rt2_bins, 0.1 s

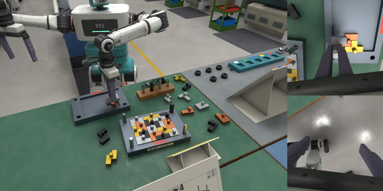R 360 -370 219, 0 0 -100, -26 -97 1, 128. L 537 91 97, 0 0 -100, -86 -50 0, 13. Base. Camera 1211 238 638, -78 0 -63, 2 100 -2

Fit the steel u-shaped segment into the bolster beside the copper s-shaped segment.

0 128 128 128 128 128 128 0 128 128 122 128 128 129 255 128 128 128
